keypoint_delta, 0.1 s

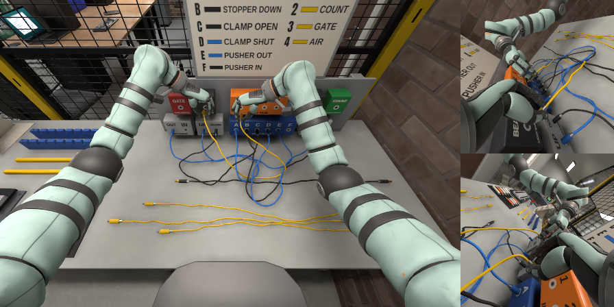R 35 375 445, -25 97 8, -96 -26 11, 6, tips 13 28 104, 21 45 105, 5 47 105. L -88 373 461, 7 100 6, -100 7 -7, 6, tips 12 -29 105, 20 -47 106, 4 -48 106. Base. Head 0 45. Camera 551, 0 79 62, 100 0 0

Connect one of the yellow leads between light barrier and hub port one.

R503500520492498498503501493t502519493i498493497m500491495 L504501505499499502488501498t502478491i498510496m500511495 B500500500
